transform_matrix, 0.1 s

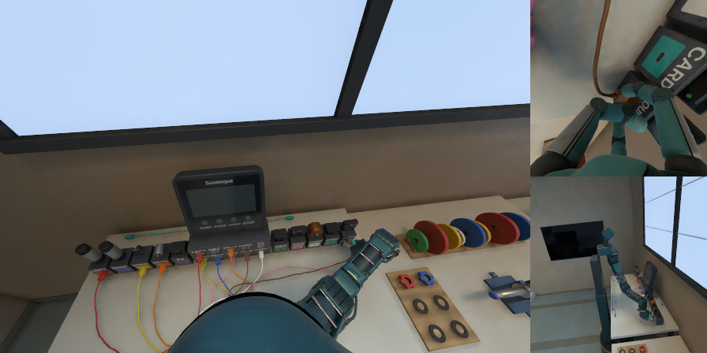R 379 -424 35, 59 -3 -81, 81 -2 59, 25, tips 0 30 107, 12 7 148, -17 10 152. Base. Head -8 45. Camera 110 -11 805, 70 -10 -71, -14 -99 0
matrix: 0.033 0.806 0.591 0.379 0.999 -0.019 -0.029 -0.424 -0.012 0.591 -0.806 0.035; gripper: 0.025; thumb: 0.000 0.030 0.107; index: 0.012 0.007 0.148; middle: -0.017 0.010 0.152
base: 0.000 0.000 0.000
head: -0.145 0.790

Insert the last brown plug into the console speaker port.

matrix: 0.033 0.807 0.590 0.393 0.999 -0.051 0.013 -0.426 0.041 0.589 -0.807 0.035; gripper: 0.010; thumb: 0.000 0.029 0.106; index: -0.007 -0.004 0.135; middle: 0.005 -0.003 0.138
base: 0.000 0.000 -0.001
